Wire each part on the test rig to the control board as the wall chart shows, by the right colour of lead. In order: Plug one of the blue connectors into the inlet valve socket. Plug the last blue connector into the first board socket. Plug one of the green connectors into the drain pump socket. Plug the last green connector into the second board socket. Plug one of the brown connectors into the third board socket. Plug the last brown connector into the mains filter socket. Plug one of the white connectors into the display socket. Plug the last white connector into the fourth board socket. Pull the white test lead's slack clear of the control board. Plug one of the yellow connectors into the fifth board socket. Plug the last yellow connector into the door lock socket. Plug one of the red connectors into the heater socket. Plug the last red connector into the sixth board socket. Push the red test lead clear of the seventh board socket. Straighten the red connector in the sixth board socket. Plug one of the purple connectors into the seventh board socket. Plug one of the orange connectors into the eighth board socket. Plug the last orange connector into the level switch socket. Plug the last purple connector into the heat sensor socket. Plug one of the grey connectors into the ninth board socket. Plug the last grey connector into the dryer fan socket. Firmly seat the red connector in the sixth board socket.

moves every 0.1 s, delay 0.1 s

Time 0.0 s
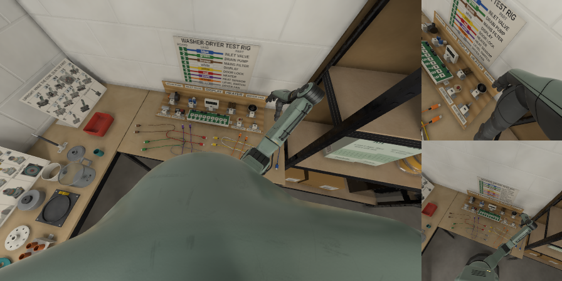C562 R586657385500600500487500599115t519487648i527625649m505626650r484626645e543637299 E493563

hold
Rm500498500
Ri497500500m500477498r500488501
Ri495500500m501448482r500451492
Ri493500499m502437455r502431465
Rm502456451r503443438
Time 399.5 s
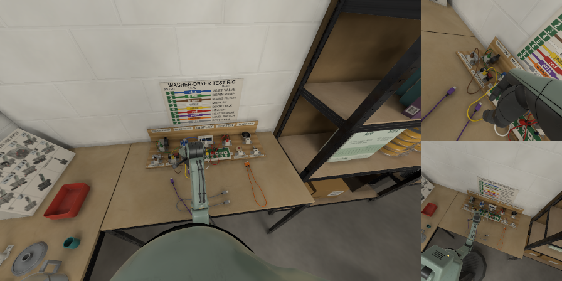C546 R463670368506600500440504580015t519532649i520580650m508553589r487548580e491661278 E483546

R479506486511465497500
R480507486512465498500
R481508486514466498500
R482508486516467499500
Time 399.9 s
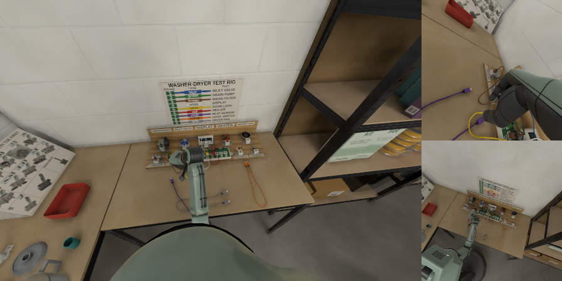C546 R454672363506597523407496538015t519532649i520580650m508553589r487548580e491663271 E483546

R483509486517468500500
R483511487519469501500
R485513488520471501500
R487514488521473501500
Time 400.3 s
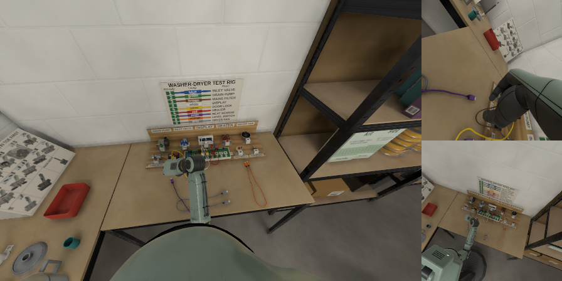C546 R446676358489586549401493489015t519532649i520580650m508553589r487548580e493665262 E483546

R489516490520476502500
R491517492518479502500
R494516495514485502500
R496515497
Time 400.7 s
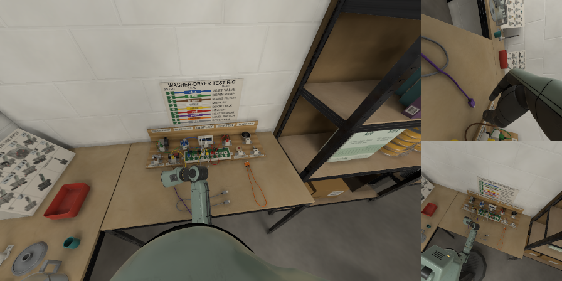C546 R441682355469570564409498458015t519532649i520580650m508553589r487548580e494667254 E483546

R498512498
R499506499500500500500
hold
hold
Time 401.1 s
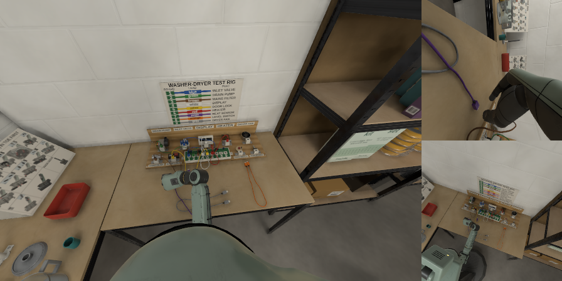C546 R440686355468569564410498457015t519532649i520580650m508553589r487548580e494667252 E483546

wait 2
R499508501
R498517503
R498520503
R498519503
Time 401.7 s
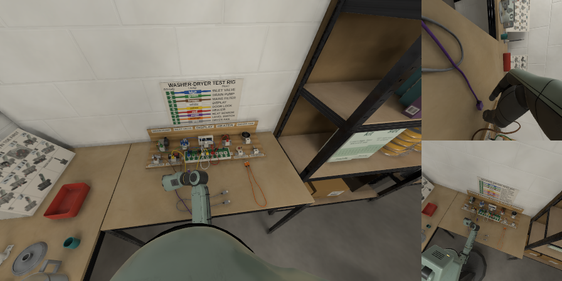C546 R440691356468569564410498457015t519532649i520580650m508553589r487548580e494667252 E483546

R499514502
R500509501
hold
R500501501
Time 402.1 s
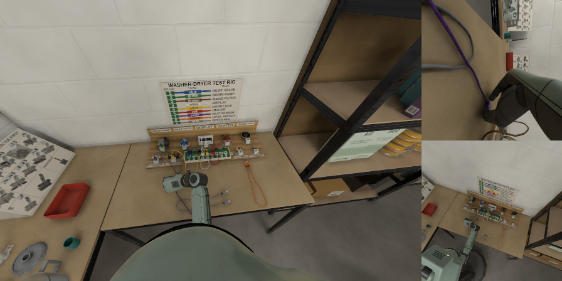C546 R439696356468569564410498457015t519532649i520580650m508553589r487548580e494667252 E483546

Rt501503500i501497500
hold
Rt501504500i500497500
Rt500506500i500495500
Rt500506500i500493500
Rt501506500i501493500
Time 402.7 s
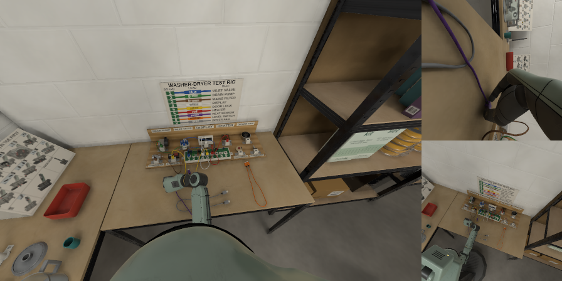C546 R439696357468569564410498457008t519537649i521575651m508553589r487548580e494667252 E483546

Rt500506499i501492499
Rt500502499i501495499
Rt501510497i502487496m500500499r500500498
Rt502519493i504478492m500500496r500500496
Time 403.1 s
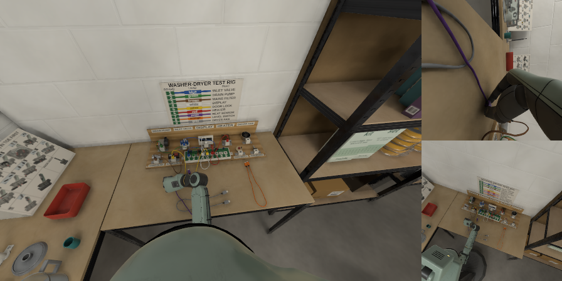C546 R439696357468569564410498457003t519540649i521572651m508553589r487548580e494667252 E483546

Rt503526490i505472488
Ri505473489m500500496r500500496
Rt503524491m500500496r500500497
Rm500500496r500500497
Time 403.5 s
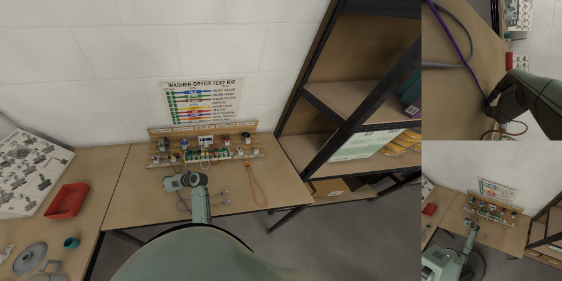C546 R439696357468569565410498457000t518543648i522571651m508553584r487549575e494667252 E483546

Rt505524491m500500496r500501497
R500498500
R503486498504500500500m500500497r500501497
R506470495508501501500t505521492i504476490m500500497r500501497
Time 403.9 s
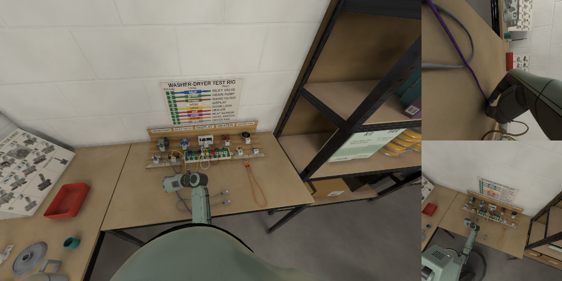C546 R439695356468569565410498457000t518542648i522571651m508553580r487550571e494667251 E483546

R510455492509505503500t504514496i502483494m500500497r500501497
R513445490507508506500t504512497i502485495m500501497r500501498
R516443490499513511500t504515495i503483494r500501499
R518445491491517517500t503519494i503481493
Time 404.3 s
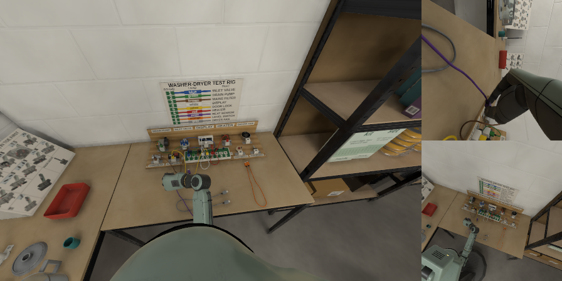C546 R445674353470560574406496465002t520541649i521570651m508554576r487551568e495667244 E483546

R517452491485519521500t503521493i504479492
R516459492482518523500t503523492i504476491
R515464494480517524500t504526490i505474489
R514467495479516524500
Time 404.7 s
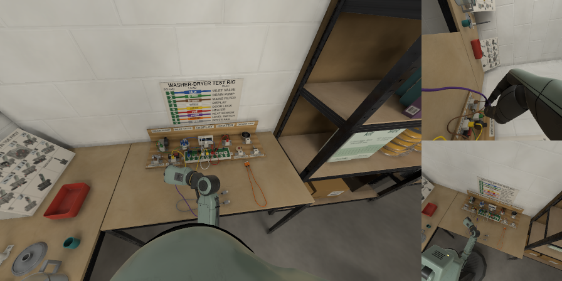C546 R452654349469567567408462496002t520541649i521570651m508554575r487551567e495667241 E483546

R513469495479514525500
R513471496479513525500t504525491
R513473496478512525500
R513474496477511526500
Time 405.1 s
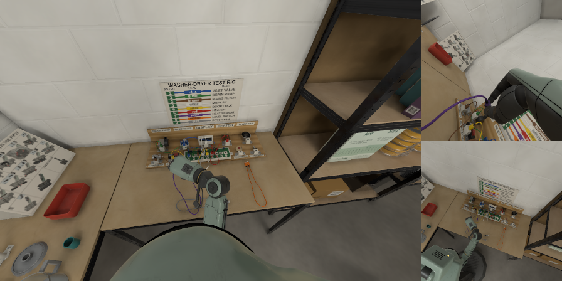C546 R457641346455573552430435532002t520541648i522570651m508554575r487551567e495667242 E483546

R512475497477510527500
R512476497477509527500
R511476497477507527500
R510477497477506528500
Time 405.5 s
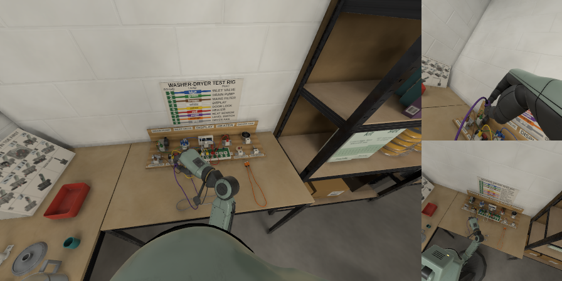C546 R462629343432565534465431564002t520541649i522570651m508554575r487551567e495667244 E483546

R509477498477505528500
R509477498477504528500
R508478498476502528500
R507478498476500528500
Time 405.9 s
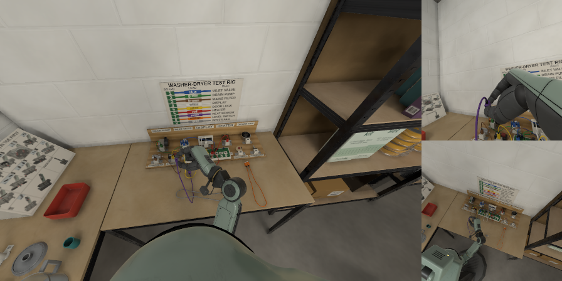C546 R465618342411541520497451587002t520541649i522570651m508554575r487551567e495667245 E483546

R506477499477499528500
R506476499477498528500
R505476498477497527500
R503475498478495526500t503526491i505473489
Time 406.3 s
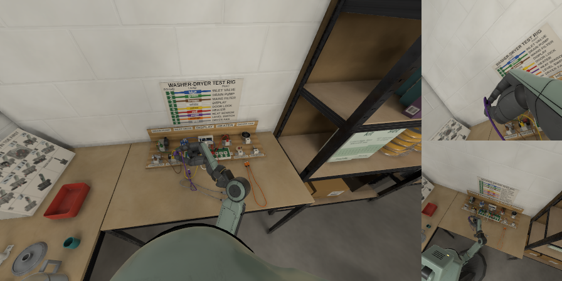C546 R468606340401505509508486599002t520541649i522570651m508554575r487551567e496667246 E483546

R502473499478494525500
R502472500479493525500
R501470500480491524500
R500467500481490522500
